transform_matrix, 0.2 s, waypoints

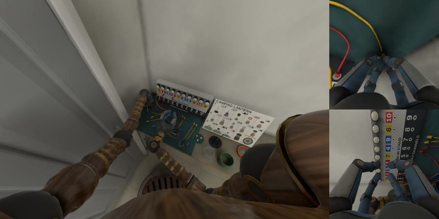R 562 -154 216, 80 -59 -1, 42 57 -70, 35, tips 0 -27 179, 28 0 179, 0 27 179, -27 0 179. L 858 29 26, 37 -1 -93, -64 72 -27, 0, tips 0 9 180, 11 -4 181, 0 -10 179, -9 -1 180. Base. Head -10 54. Camera 107 -13 945, 57 -11 -81, -18 -98 0
right matrix: -0.424 0.417 0.804 0.562 -0.563 0.574 -0.595 -0.154 -0.709 -0.705 -0.008 0.216; gripper: 0.035; thumb: 0.000 -0.027 0.179; index: 0.028 0.000 0.179; middle: 0.000 0.027 0.179; ring: -0.027 0.000 0.179
left matrix: -0.668 -0.645 0.371 0.858 -0.698 0.715 -0.014 0.029 -0.256 -0.269 -0.928 0.026; gripper: 0.000; thumb: 0.000 0.009 0.180; index: 0.011 -0.004 0.181; middle: 0.000 -0.010 0.179; ring: -0.009 -0.001 0.180
base: 0.000 0.000 0.000
head: -0.183 0.948

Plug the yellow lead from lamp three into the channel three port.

right matrix: -0.424 0.417 0.804 0.562 -0.563 0.574 -0.595 -0.154 -0.709 -0.705 -0.008 0.215
left matrix: -0.668 -0.645 0.372 0.853 -0.698 0.716 -0.014 0.023 -0.257 -0.269 -0.928 0.032; thumb: 0.000 -0.023 0.155; index: -0.036 0.000 0.141; middle: 0.000 0.033 0.143; ring: 0.034 0.000 0.143
head: -0.182 0.947
